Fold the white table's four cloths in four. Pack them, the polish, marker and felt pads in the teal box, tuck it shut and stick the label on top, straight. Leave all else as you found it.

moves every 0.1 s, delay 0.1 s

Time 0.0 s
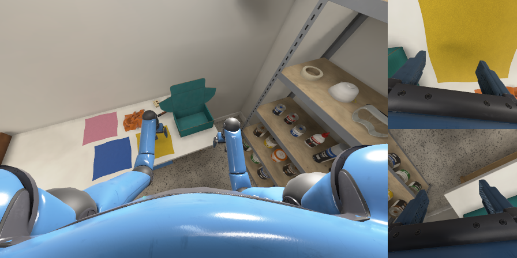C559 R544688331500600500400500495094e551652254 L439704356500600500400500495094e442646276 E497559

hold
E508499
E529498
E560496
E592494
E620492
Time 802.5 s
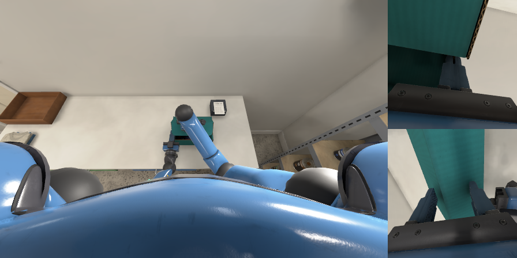C563 R489671343500596527499527404061e534646269 L465689342502500600400501502003e433647223 E500563

R500506506496500500500
R500505505497500500500
R500505505498500500500
R500505505498500500500
R500504505498500500500
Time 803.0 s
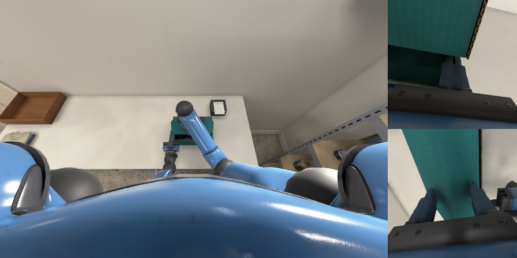C563 R489674346500598520499520402061e533645273 L465689343502500600400501502003e433647223 E500563

R500503504
R500502503500500500500
hold
hold
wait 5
R500501501501500500496
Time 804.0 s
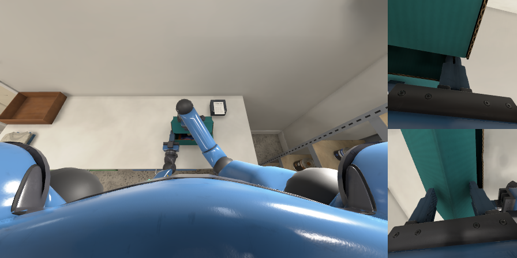C563 R489675347500598518499518402061e532644275 L465689343502500600400501502003e433647223 E500563

R500502501501500500494
hold
hold
hold
hold
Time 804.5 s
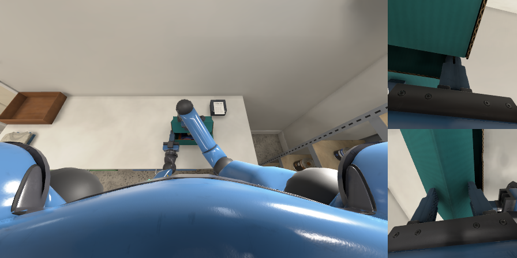C563 R489675347500598518499518402056e532644274 L465689343501500600400500501003e433647223 E500563

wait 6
L500500499500500499510
L500500499500500499506
hold
hold
hold
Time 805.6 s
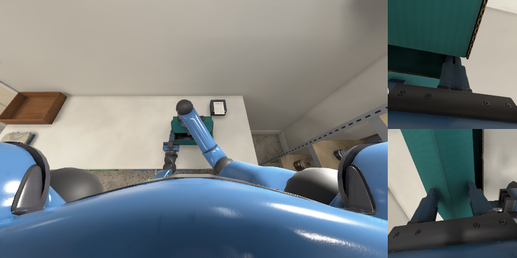C563 R489675347500598519499519402056e532644274 L465689343501500600400501501003e433647223 E500563

hold
L500499501500500500507
hold
L500500500
hold
L500500499
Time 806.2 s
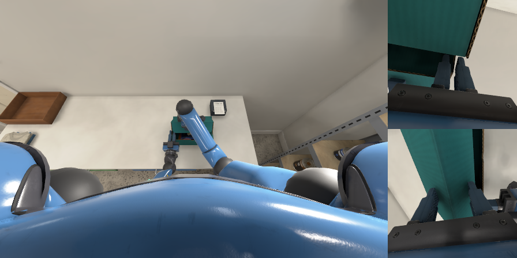C563 R489675347500598519499519402056e532644274 L465689342501500600400501501014e433647223 E500563

L500500497
L500501493
L500501488
L499501484500500500503
L499501483
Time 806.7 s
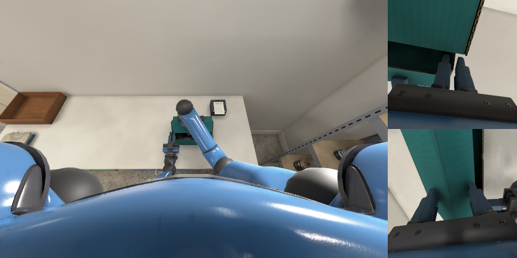C563 R489675347500598519499519402056e532644274 L465689339501500600400501501014e431647222 E500563

L498499484499499500500
L492498485497494500500
L486497486495490500500
L482496487493488500500
L480496490492488500500
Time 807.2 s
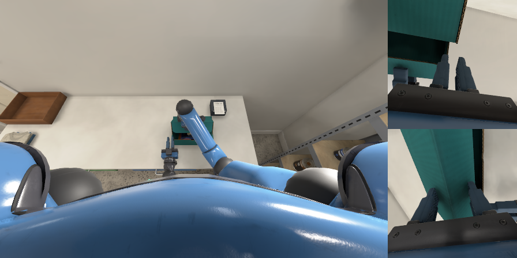C563 R489675347500598519499519402056e532644274 L462689330493504600400501493017e422644219 E500563

L482496495489491499500
L484495499487493497500
L484494501486494496500
L484494502485494496500
L485493503486494496500
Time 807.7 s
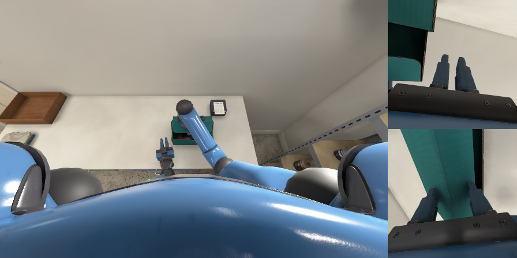C563 R489675347500598519499519402056e532644274 L451686328477529593403501476017e421641212 E500563

L486491506486495496500
L486491509486495496500
L488492509488495497500
L494495505493497498500
hold
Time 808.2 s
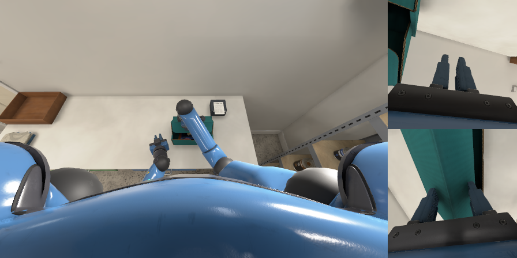C563 R489675347500598519499519402056e532644274 L444682331471551581406500467017e429642211 E500563

hold
R500504498502500500500
R500506496505500500500
R500508495506500500500
R500508495506500500500
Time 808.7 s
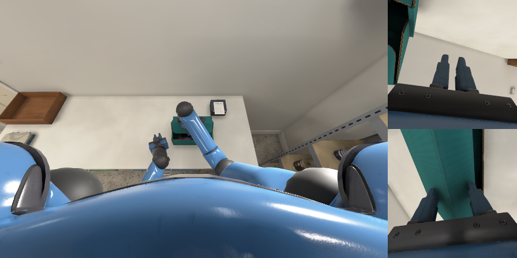C563 R489676346501598522499522402056e533645272 L444681331471553580406500466017e430643211 E500563

R500509495507500500500
R500510495508500500500
R500510495508500500500
R500510496507500500500
R500510496507500500500
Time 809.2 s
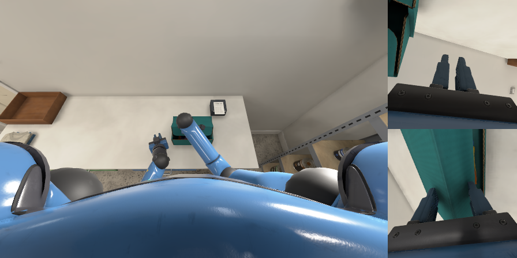C563 R489681343501593536499536407056e538648263 L444681331471553580406500466017e430643211 E500563

R500510496507500500500
R500510496507500500500
R500510497507500500500
R500510497507500500500
R500510497507500500500
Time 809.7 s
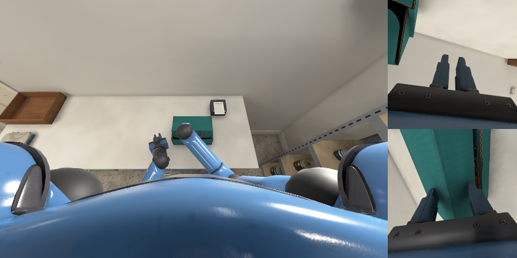C563 R489685341501588548499548412057e543650256 L444681331471553580406500466017e430643211 E500563

R500509497506499500500
R500507498505499500500
R500504499503500500500
hold
hold
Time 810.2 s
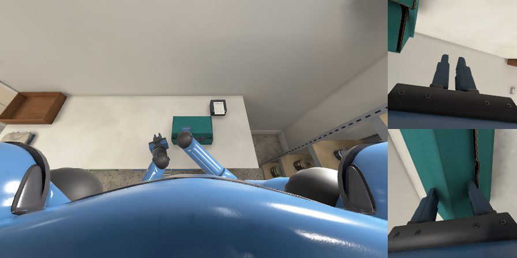C563 R489689340501582557500557418056e546651252 L444681331471553580406500466017e430643211 E500563

hold
R500501499499500500500
R501502499498500500503
R501502499497500500500
R500502499496500500506
R500501499497500500500
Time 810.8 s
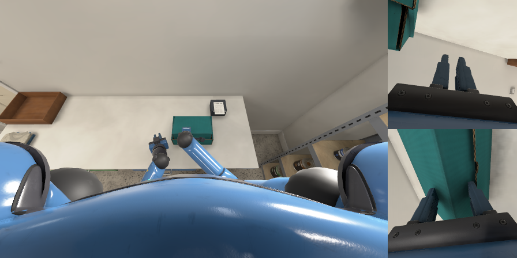C563 R489690339501583555500555417060e546651252 L444681331471553580406500466017e430643211 E500563

R500501498497500500505
R500502497496500500500
R500501497495500500505
R500501496495500500500
R500501496496500500505
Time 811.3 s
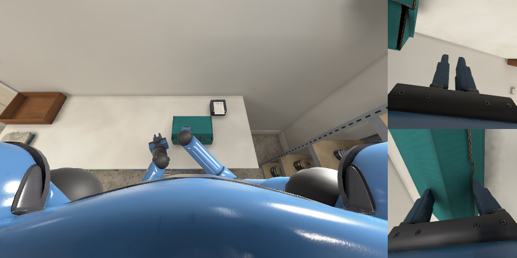C563 R489691338501587549499549413073e545651253 L444681331471553580406500466017e430643211 E500563

R500502496495500500500
R500502496495500500505
R500503495496500500500
R500502496496500500504
R500502495496500500500
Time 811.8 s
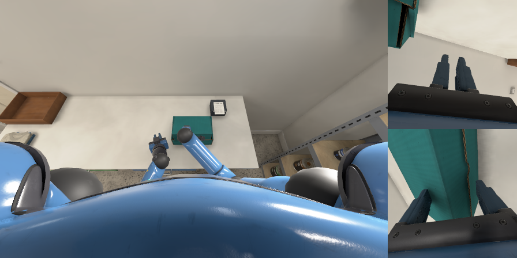C563 R489691336500591542499542409084e544650254 L444681331471553580406500466017e430643211 E500563

R500502495497500500505
R500503496497500500500
R500503497496500500500
R500504497496500500500
R500505497497500500500
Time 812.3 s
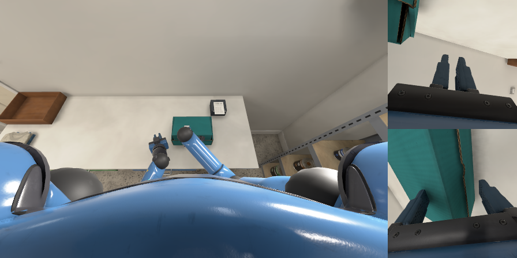C563 R489692334500593537500537407094e543650255 L444681331471553580406500466017e430643211 E500563

R500506497497500500500
R500506497496500500500
R500506498496500500500
R500506498497500500500
R500506498497500500500
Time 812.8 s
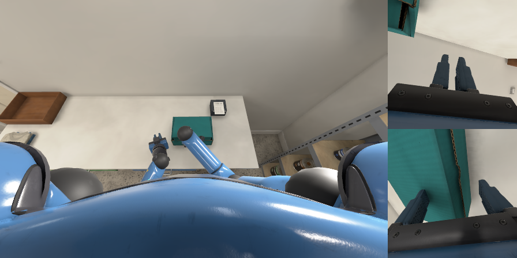C563 R489695333500595531500531405094e543650256 L444681331471553580406500466017e430643211 E500563

R500506498497500500500
R500506499497500500500
R500505499497500500500
R500505499497500500500
R500505499
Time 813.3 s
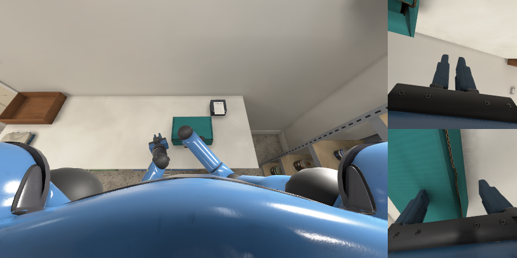C563 R489698332500596527500527404094e542650257 L444681331471553580406500466017e430643211 E500563

hold
R500501499499500500500
hold
R500500500
hold
R500501500499500500500
R500502500
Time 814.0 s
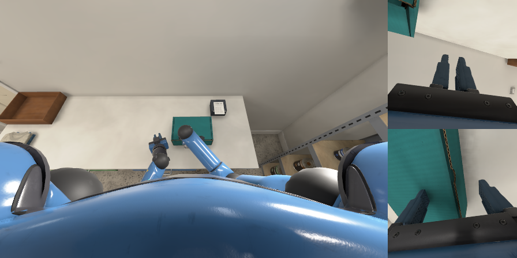C563 R489699332500597525500525403094e542650258 L444681331471553580406500466017e430643211 E500563

R500502500498500500500
R500503500
hold
R500502500
R500502500
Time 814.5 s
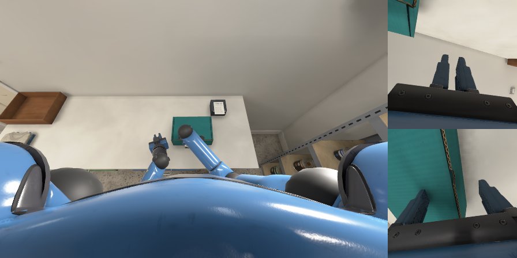C563 R489700332500597523500523403094e541650259 L444681331471553580406500466017e430643211 E500563

hold
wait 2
R500499500
R500497500
R500495500
R500494500
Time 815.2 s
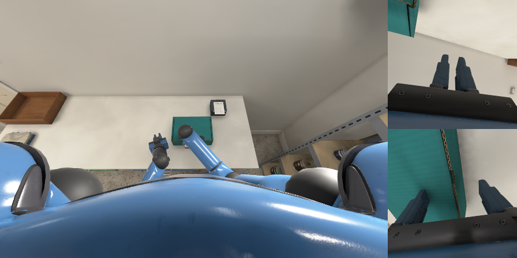C563 R489700332500597523500523403094e541650258 L444681331471553580406500466017e430643211 E500563

R501492500501500500500
R502490500502500500500
R504489500502500500500 L500500500
R506488500502500500500
R507486501502500500500
